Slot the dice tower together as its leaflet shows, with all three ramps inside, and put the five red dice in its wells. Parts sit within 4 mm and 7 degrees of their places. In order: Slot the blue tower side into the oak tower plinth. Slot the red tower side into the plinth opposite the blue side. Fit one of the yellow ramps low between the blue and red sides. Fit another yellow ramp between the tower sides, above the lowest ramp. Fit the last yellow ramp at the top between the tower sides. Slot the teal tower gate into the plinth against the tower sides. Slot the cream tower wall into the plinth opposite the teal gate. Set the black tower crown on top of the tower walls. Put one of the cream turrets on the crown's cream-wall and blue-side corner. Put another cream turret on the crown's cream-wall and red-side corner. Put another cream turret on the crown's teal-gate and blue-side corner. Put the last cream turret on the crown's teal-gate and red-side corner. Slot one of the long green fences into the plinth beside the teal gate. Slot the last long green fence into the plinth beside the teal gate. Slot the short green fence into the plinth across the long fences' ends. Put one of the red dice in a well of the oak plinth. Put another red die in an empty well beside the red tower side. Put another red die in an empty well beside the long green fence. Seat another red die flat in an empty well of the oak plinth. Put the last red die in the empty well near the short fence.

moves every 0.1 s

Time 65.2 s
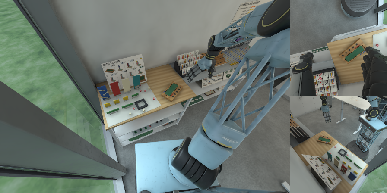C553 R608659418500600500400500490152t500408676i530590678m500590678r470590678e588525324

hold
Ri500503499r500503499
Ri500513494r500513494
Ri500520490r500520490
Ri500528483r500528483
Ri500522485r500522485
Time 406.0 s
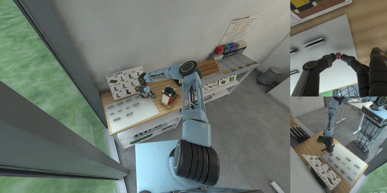C553 R499757442506600495600494504012t500481676i530607671m500516678r470611668e572623389

hold
hold
hold
R506497504501497500500
R514494510501495501500
R525492518501493501500
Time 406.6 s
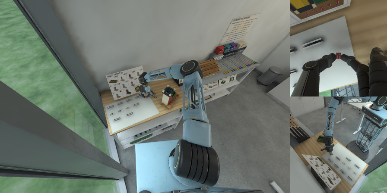C553 R502756444506600496600494507012t500481676i530607671m500516678r470611668e575622389

R534493523501492502500
R544494529501490502500
R551495532501489502500
R555495534502488502500
R557495533502489503500
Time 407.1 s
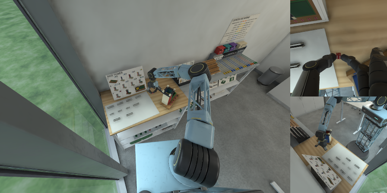C553 R523753458503600499597498525012t500481676i530607671m500516678r470611668e587624385

R558495531502489503500
R560495527501488503500
R561494521501487502500
R563491514502487503500
R564490500502486503500
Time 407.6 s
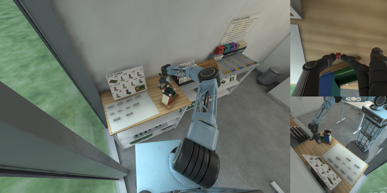C553 R553750471498600501589502545012t500481676i530607671m500516678r470611668e603628378

R563489487501485503500
R558490475500485503500
R555493468500485504500
R552500466500485504500
R549506469500486504500
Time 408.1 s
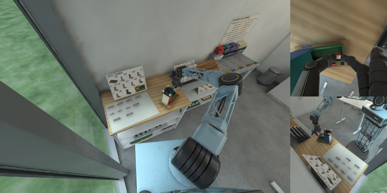C553 R582746459491600501574506567012t500481676i530607671m500516678r470611668e627625362

R538515477499488503500
R527520485499490502500
R514521492499493501500
R507516497499496501500
R502508499
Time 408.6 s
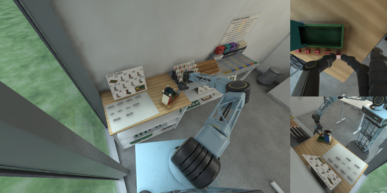C553 R595754452487599499562509578012t500481676i530607671m500516678r470611668e635632355

R500504500500499500500
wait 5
R499500500
hold
hold
hold
R500502499
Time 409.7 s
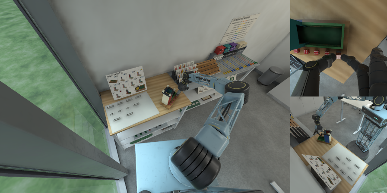C553 R595755452487599498561509578012t500481676i530607671m500516678r470611668e635633355

R499505499
R499506500
R499504500
R499502500
R500502500
